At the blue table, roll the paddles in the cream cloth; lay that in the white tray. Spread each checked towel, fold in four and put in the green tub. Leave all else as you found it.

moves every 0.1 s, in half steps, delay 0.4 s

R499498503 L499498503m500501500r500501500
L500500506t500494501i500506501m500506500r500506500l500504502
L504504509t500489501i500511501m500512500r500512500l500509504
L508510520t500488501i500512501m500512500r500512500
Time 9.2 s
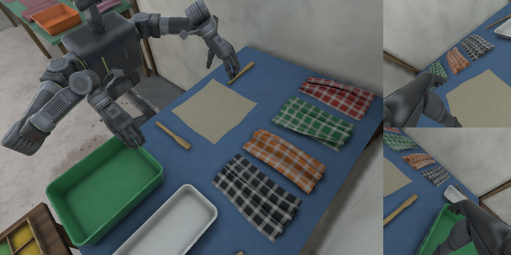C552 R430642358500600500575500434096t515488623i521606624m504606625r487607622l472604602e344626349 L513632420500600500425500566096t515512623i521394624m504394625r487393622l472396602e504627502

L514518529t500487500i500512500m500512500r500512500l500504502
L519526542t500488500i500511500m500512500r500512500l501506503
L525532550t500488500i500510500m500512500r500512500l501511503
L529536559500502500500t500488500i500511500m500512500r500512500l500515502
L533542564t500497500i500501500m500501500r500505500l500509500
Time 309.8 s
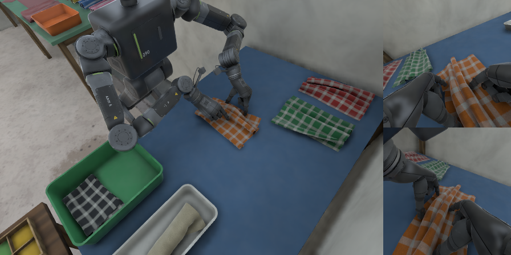C552 R509680409524593528575500434069t515490624i515604624m507544574r490540566l478539560e425643354 L532680414480595477426501568064t515511624i515406626m506457574r490460566l479461560e539639520

R520498527 L521502530
R518500523e527502517 L520502528
R517498521e526500515 L519502525
R512498514e518500512 L513502516501498502500
R506498510e510502509 L509502511
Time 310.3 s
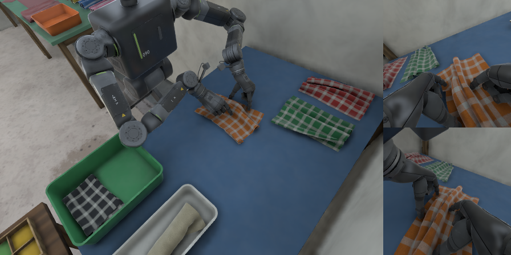C552 R514680416524593528575500434069t515490623i515604624m507544574r490540566l478539560e432645359 L537680421480595477426500567064t515511624i515406626m506457574r490460566l479461560e539635527

R502500504e504500505 Li499502500
hold
hold
Li500502501
hold
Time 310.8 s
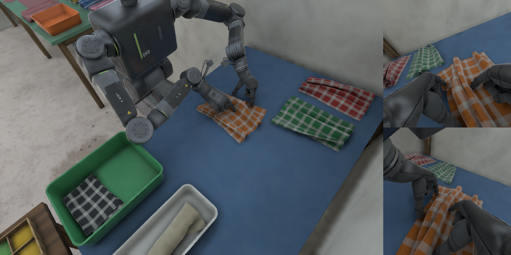C552 R517680419524593528575500434069t515490623i515604624m507544574r490540566l478539560e436645361 L540680425480595476425501567064t515511624i515406626m506457574r490460566l479461560e539632531

hold
L498504501
R499500498 Li499501500
Li499500500
Rt499500500 Li499500500
Ri500499500 Li499499499
Ri500498501 Li499498499
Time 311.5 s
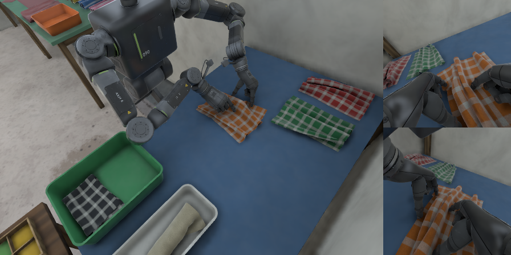C552 R517680419524593528575500434069t515489623i515604624m507544574r490540566l478539560e436645361 L540680425480595476425501566064t515511624i516406627m506457574r490460566l479461560e539632532

Ri500496501
Ri500495501
Ri500495501
Rt500501499i500496501
Ri500496501
Ri500495501 Li499500500
Rt500500501i500495501
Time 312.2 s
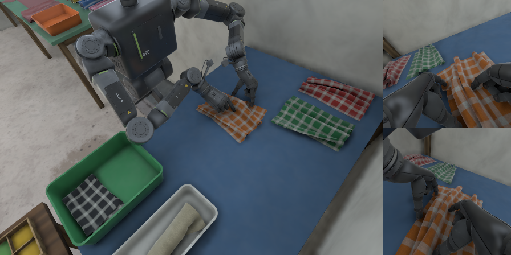C552 R517680419525593528575500434068t515489623i515600625m507544574r490540566l478539560e436645361 L540680425480595476425501567065t515511624i515405626m506457574r490460566l479461560e539632532

Rt500499501i500495501
Ri500495501
Ri500494501 Li499500500
Li499501500
Ri499495501
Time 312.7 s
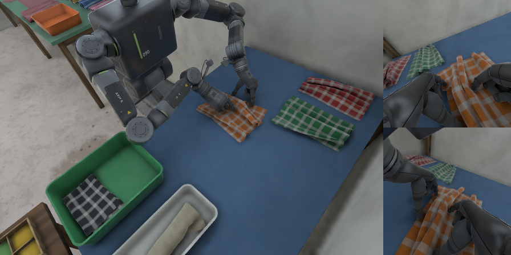C552 R517680419525593528575500434066t515489623i516598625m507544574r490540566l478539560e436645361 L540680425480595476425501567065t515511624i515405626m506457574r490460566l479461560e539632532

Ri499495501
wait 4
Li499501500
Li499502500
R497498499i500497501 L500500500
R497488497 L500496500
R497476497 L500490500i499502501
R498464494i500503499 L500484500i500502501
R495460489i500511498 L497480499i500497500
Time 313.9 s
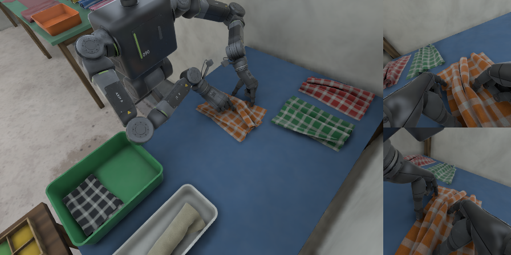C552 R517680419525593528575500434064t515489624i515594627m507544574r490540566l478539560e436645361 L540680425480595476425501567065t515511624i515405626m506457574r490460566l479461560e539632532

R493464477500502500500i500511497 L497482499i500491498
R489468463500504500500i500508498 L496484500i500491498
R488474449500504500500e476478469 L496486500499500498500i501494498e505490502
R487478443500506500500e470476465 L494488500
R487482438500506500500e466478464 L494492502
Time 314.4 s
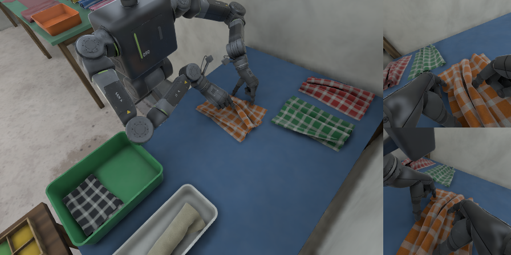C552 R516673417525593528575500434068t515489624i515600625m507544574r490540566l478539560e436642359 L540677425479595477425500566066t515511624i515403626m506457574r490460566l479461560e539631532

R486490441500506500500e462486470 L494494502
R487498443500506500500e461490473 L494496502
R488504444e460492476
R488510444500504500500e459492478 L494498500
R489512446500506500500e459494480
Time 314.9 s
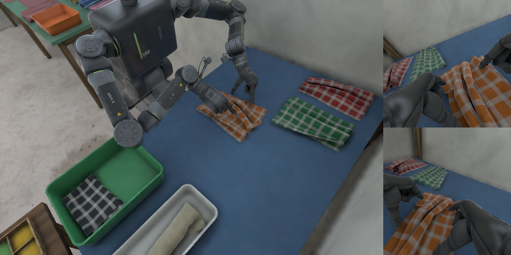C552 R514668404526593527572500430069t515489624i515604624m507544574r490540566l478539560e429637352 L539675425480595477425500566067t515510624i516401626m506457574r490460566l479461560e540629532

R488514451e463494485 L494498500
R491514458500504500500
R493510468
R494506481
R497502493
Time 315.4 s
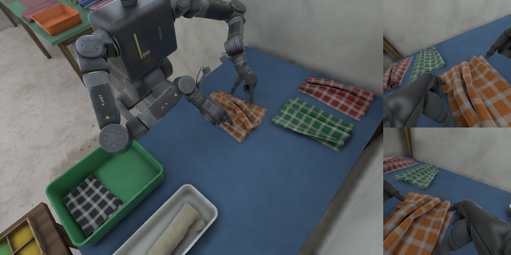C552 R511671391527593526569501427069t515489624i515604624m507544574r490540566l478539560e419636347 L539675426480595477425501566067t515510624i516401626m506457574r490460566l479461560e540629532

hold
hold
hold
hold
L497498499
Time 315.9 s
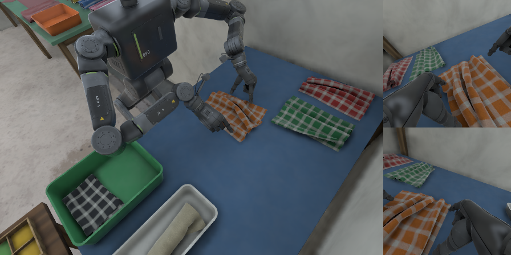C552 R510672386527593526568500427069t515489624i515604624m507544574r490540566l478539560e416635346 L538675426480595477425500566067t515510624i516401626m506457574r490460566l479461560e540629532

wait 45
R498504501499502498500 L500502500500498500500
R502512504 L499506498
R503522507500504500500 L501512497500496500500
R506524508 L500516496500496500500
R506524510500504500500 L503516497500496500500
R509520511 L502512495
R509514511 L500508496500498500500
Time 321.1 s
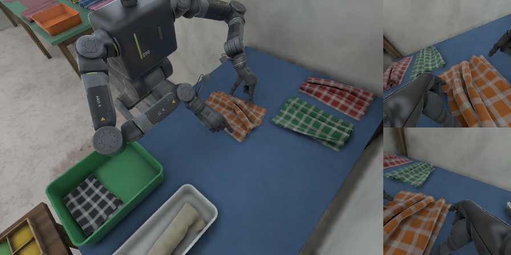C552 R511675387528593525567500426069t515489624i515604624m507544574r490540566l478539560e416637347 L539676425480595476424500565067t515510624i516401626m506457574r490460566l479461560e540630532

R510506513 L495504493
R509504511 L493502494
R508502508 L495502493
R504504505 L496504495
R501504502 L497504497
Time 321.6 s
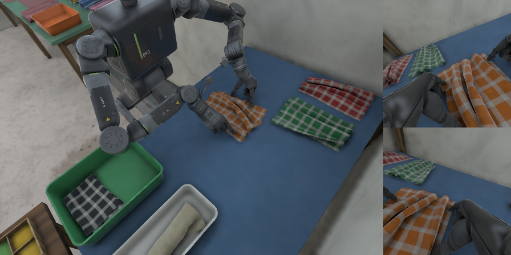C552 R513679390528593524566500425069t515489624i515604624m507544574r490540566l478539560e419640350 L539679424480595476423500564067t515510624i516401626m506457574r490460566l479461560e539632531

R498504501 Li500495498
Li499494498
Li499493498
L498502501
hold
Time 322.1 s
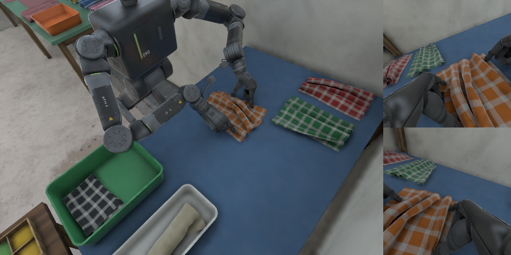C552 R515680391528593524566500425070t515489623i515604624m507544574r490540566l478539560e421641351 L539680423481595476423501563067t515511623i516401626m506457574r490460566l479461560e539633530

Li501501500
hold
Rt499501500i499499500 Li500501501
hold
Lt499499500
R497502497
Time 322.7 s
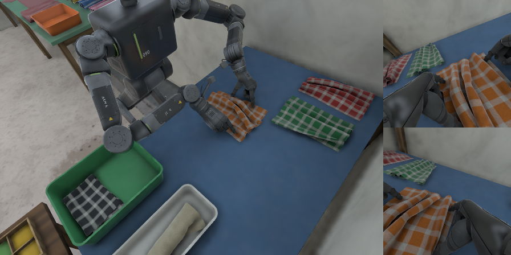C552 R515680391528593525566500425070t515489623i515604624m507544574r490540566l478539560e421641351 L539680424480595476423500564070t516511623i516396624m506457574r490460566l479461560e539633530

R493502494e495492493
R488502486500498500500
R480502478i500498500
R473502472498496501500t499502500
R469502467499496503500 L496500502
R466502464499496503500i500498501 L497500503499502498500t498499500
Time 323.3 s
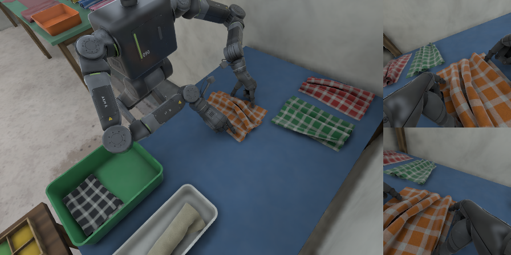C552 R514680390528593525566500425070t516489623i515604624m507544574r490540566l478539560e420640350 L539680424480595476423500564070t516511623i515396624m506457574r490460566l479461560e539633530

R464502459499496503500t498501500i500496502
R461502458498494501500t498502500i500494502 Lt498499499
R460502456499494503500t498504500i499494501 L496502502
R462502460499496503500e453472480 L497502503500502500500t498497500
R464502461499496503500i499497500 Lt499496501
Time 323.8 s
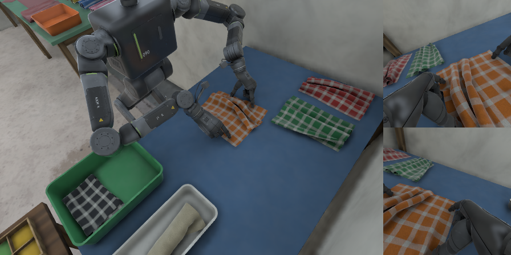C552 R507680383527593525568500427067t516490623i516602625m507544574r490540566l478539560e410637346 L538680424480595476423500564069t516510623i515396624m506457574r490460566l479461560e539633530

R466502464499496503500 Lt499496501
R466502464t499502501i499498500 L499500503
R466502464499498503500t499501501i499497501 Lt498497501
R466504464499498503500t499500500 Li500501500
R465504463497496503500i499497501 L499502503502502499500t498499500
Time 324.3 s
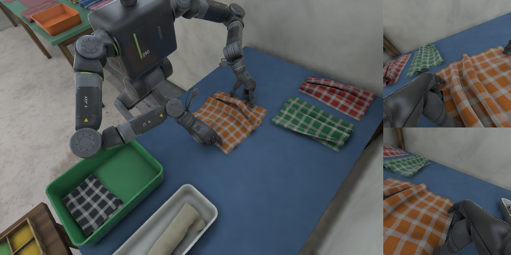C552 R499680374525594524571499430061t515494623i516596626m507544574r490540566l478539560e399631342 L538680424480595476424500565067t516508623i515395624m506457574r490460566l479461560e539633531

R462504461
R462504461500498504500i498497500 L500502504
R463504463500498504500i498498500 L500502504499500498500
R466504464498498505500i498499500
R468504465 L499502503499502498500
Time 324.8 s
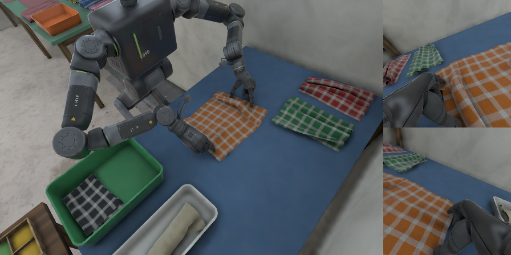C552 R491680365523595523573499432060t515494623i516594627m507544574r490540566l478539560e388626340 L538680425479595477424500566065t516506624i515396624m506457574r490460566l479461560e539632531

R473504470500498504500 Lt497500500
R477504475i499499500
R479504481 L501502502
R486504486499500503500t500498501i499500500
R490504491t500496500
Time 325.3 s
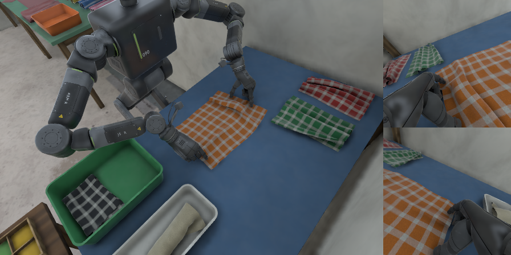C552 R483680357521595522575499433060t515494623i515595626m507544574r490540566l478539560e380622340 L537680425480595477425500566064t516506624i515396624m506457574r490460566l479461560e539632532

hold
Rt499498499
Rt499498499i499500500
hold
hold
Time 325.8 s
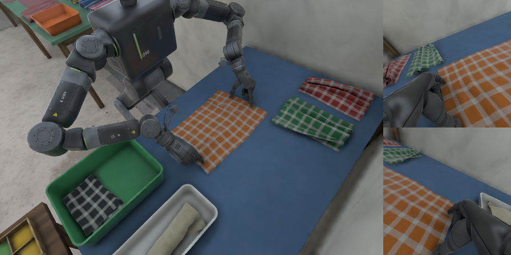C552 R480680354520596521575499434064t515491624i515596626m507544574r490540566l478539560e377620340 L537680426480595477425500566064t516506624i515396624m506457574r490460566l479461560e539632532

R499504498i499501499
Rt500501500
Rt500501501
hold
hold
Ri500499500
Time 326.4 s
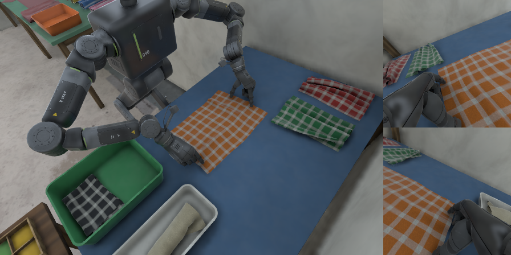C552 R480680354520596521575499434066t515489623i515596626m507544574r490540566l478539560e377620340 L537680426480595477425500566064t516506624i515396624m506457574r490460566l479461560e539632532

Ri500498501 Lt497500500
hold
Ri500497501
hold
hold
hold
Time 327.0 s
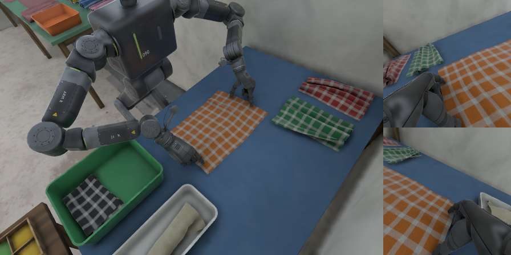C552 R480680354520596521575499434065t515489624i515596626m507544574r490540566l478539560e377620340 L537680426480595477425500566064t516506624i515396624m506457574r490460566l479461560e539632532

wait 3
Rt499501500
hold
Ri499499500
hold
hold
Rt500501500
Rt500502500
hold
Rt500502500i500498500
Rt500502500
Rt500503500
hold
Ri499497501
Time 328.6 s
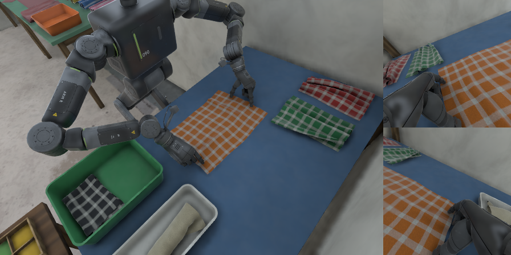C552 R480680354520596521575499434063t516491623i515596626m507544574r490540566l478539560e377620340 L537680426480595477425500566064t516506624i515396624m506457574r490460566l479461560e539632532

Ri500497501
Rt499501501i500496501
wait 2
Rt499500500
Lt496500499
L502502504500502500500
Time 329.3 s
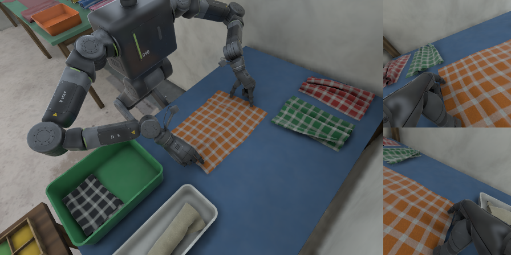C552 R480680354520596521575499434061t516494624i516596626m507544574r490540566l478539560e377620340 L537680426480595477425500566064t516506624i515396624m506457574r490460566l479461560e539632532

R497504499 L504502505500504500500t497500500
L507502506499508498500
L507502506499510498500t498499501
R497504499i499498500 L508502508499508498500t498499500
L505500507500506500500
R499496498e503490497 L503494503
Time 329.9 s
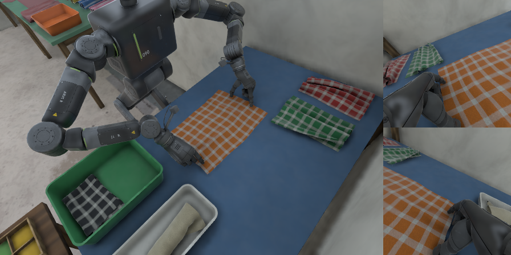C552 R480680354520596521575499434061t516493624i516595626m507544574r490540566l478539560e376620340 L538680426479595477426500567065t514506623i515396624m506457574r490460566l479461560e539631533

R499490498499500503500 L503488501501502497500
R499482498 L502480499
R498482501499500503500t500497500i500506499 L500480500501500497500t501504500
R500486500t500496500i500509499 L498486501
Ri500508498 Lt502504500
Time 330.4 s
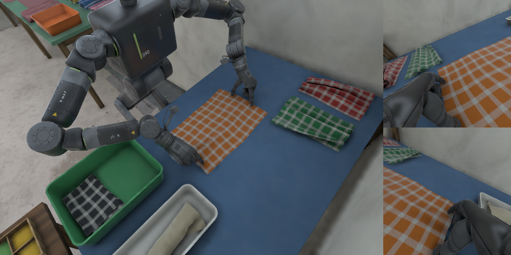C552 R480679354520596521575500434060t515493624i515594626m507544574r490540566l478539560e377618340 L539680427478595478430500571064t514506624i515396624m506457574r490460566l479461560e539629534

Ri500504499 L500498500
hold
R498498501
hold
hold
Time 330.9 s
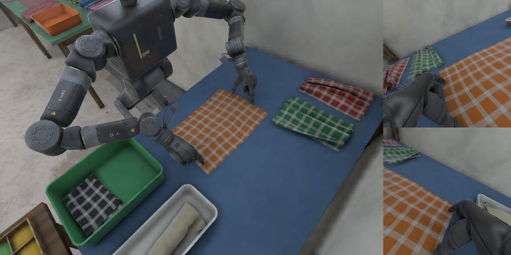C552 R480677354518596521575500434067t515490624i515601625m507544574r490540566l478539560e377617340 L539677427479596479430500571069t515511623i515396624m506457574r490460566l479461560e540628534

L502500499
hold
hold
hold
R499496503498500501500t500506501i500497501 L497496499501500497500t500498501i500508502
R499494507497500503500t500511501i500491501 L497494497505500496500t500492501i500514502
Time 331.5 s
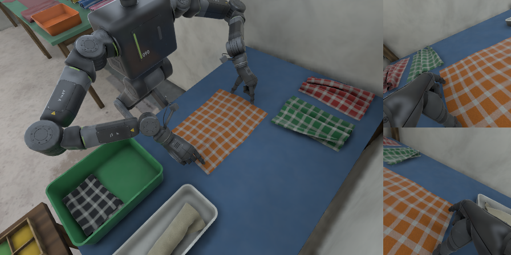C552 R480677354518596521575500434069t515490624i515604624m507544574r490540566l478539560e377617340 L539677427479596479430500571069t515511623i515396624m506457574r490460566l479461560e540628534

R498490512492502506500t500513501i500488501 L493492494508500492500t500488501i500515501
R498488516490502508500t500511500i500489500 L492488492511498491500t500488501i500511500
R498486520488502512500t500510500i500490500 L490484491512498488500t500493499i500509500
R497484523486502512500t500502500i500501500 L489482489514498486500t500495499i500504500
R497482525484502513500t500503500i500496500m500500499r500500499l501500499 L488482488515498485500t500492499i500503499
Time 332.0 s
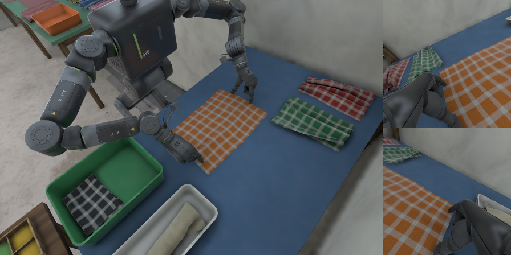C552 R480676355516597519575500433053t515500625i515594626m507544574r490540566l478539560e378618339 L539676427482597482430500571055t515504625i515410626m506457574r490460566l479461560e540629532

R497482523486502512500t500500499i500499500m499500500r500500501l501500500 L488482488515498485500t500499500i500502500
R496484521488502512500t500502500i500497500r500500501 L488484488514498488500t500495500i500508500m500500498r500500498l500500498
R495486519488502512500t500503500i500497500m500500501 L492486490512498488500t500497500i499500500m500499500r500501500l501500500
R496488517491502510500t500504500 L492490492510498492500i500498500
R498490512494502507500i500497500 L496492495508500492500t500498500r500500501l500500501
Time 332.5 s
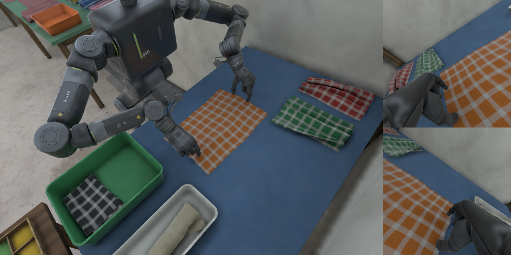C552 R478672360506600506573500432041t515508624i515586626m506544574r490540566l479539559e386619338 L536672424494600494428500570040t515492625i515419625m506457574r490460566l479461560e542632522

Rr500500499 Lm500500501
Rt500506499i500493499m500500497r500500497l500501498 L498496501
Rt500501500i500499500m500500499r499500500l500501500
Rt500499500i500501500m500500501r500500501l500500501
hold
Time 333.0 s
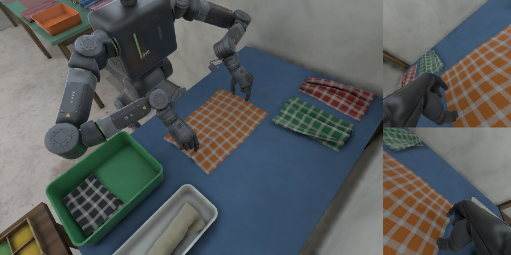C552 R478670362500600500572500431035t515512624i515582626m506544574r490540566l479539560e392620338 L535670423500600500428500569036t515488625i515419626m506456574r490460566l478461560e544634514

Rt500498500m500500501
L500500500
R501504502 L500504500
R501512502 L497512499
R503520503 L497520499
R503526503 L497526499e498506501
R504526505 L498528501e497504503
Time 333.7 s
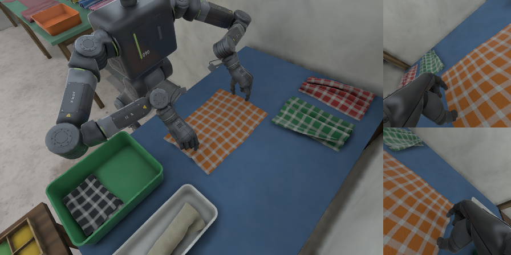C552 R478671362500600500572500431035t515512624i515581626m506544574r490540566l479539560e392620338 L536671423500600500428500569036t515488625i515419626m506456574r490460566l478461560e544634514

R502526504 L498526501
R501520502 L498520501
R501518502 L500516500
R501512502 L500512500
R500510500 L498510501
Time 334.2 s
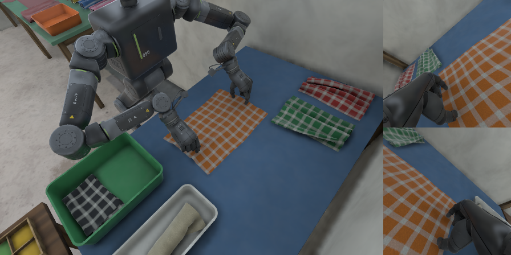C552 R479677363500600500572500431035t515512624i515581626m506544574r490540566l479539560e393623339 L535677423500600500428500569036t515488625i515419626m506456574r490460566l478461560e543635515

hold
R498502501
hold
hold
Rt500506500i500495500 Lt500495500i500505500
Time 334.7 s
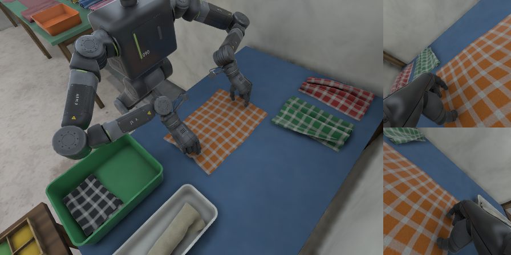C552 R479680363500600500572500431035t515512624i515581625m506544574r490540566l479539560e393625339 L535680422500600500428500569035t515488625i515419626m506456574r490460566l478461560e542637515

hold
Li500505500
Rt500504500i500495500 Lt500496500i500505500
Rt500504500i500494500 Lt500496500i500506500
Lt500496500
Rt500504500i500494500 Lt500495500i500506500
Rt500504500i500494500 Lt500495500i500506500
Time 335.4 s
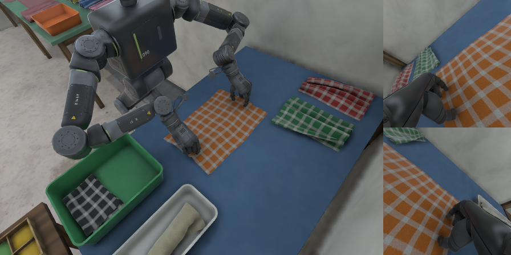C552 R479680363500600500572500431029t515517624i515577626m506544574r490540566l479539560e393625339 L535679422500600500428500569030t515484625i515423626m506456574r490460566l478461560e542637515

Rt500504500i500493500 Lt500495500i500507500
Rt500504500i501493500 Lt500494500i500507500
Rt500504500i501492499 L501504502t500494500i500507500
Rt500504500i501491499 Lt500494500i501508500
Rt500504500 Lt500494499i501508499
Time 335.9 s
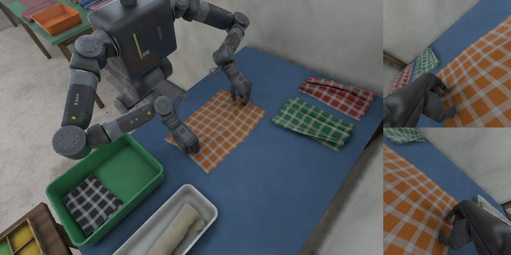C552 R479679363501600500572500431021t515521624i514572626m506543574r490540566l479539560e393625339 L535679422500600500428500569022t515479625i515430626m506456574r490460566l478461560e542637515

Rt500504500i500495500 Lt500494499i501508499
Rt500505500i500496500 Lt500494500i501507500
Rt500505500i500495500
Rt500506500i501495500 Lt500495500i501507500
Rt500506500i501495500 Lt500494500i501508499
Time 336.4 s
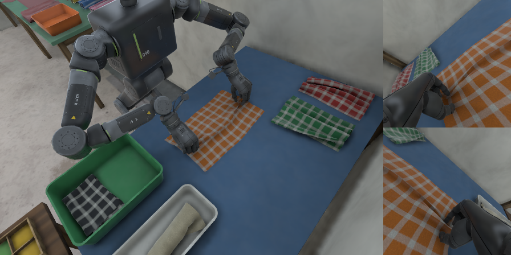C552 R479679363500600501572500431012t515525625i516562625m506543574r490540566l479539560e393625339 L535679422500600500428501569009t515472624i515439626m506456574r490460566l478461560e542637515

Rt500507500i500495500 Lt500494499i501508498
Rt500507500i500495500 Lt500493500i501508498
Rt501507499i501495499 Lt501495499i501505499
Rt500508499i501494498 Lt501490497i502509497m500500498r500500498l501500498
Ri501495499 Lt501489496i502511496m500500497r500500497
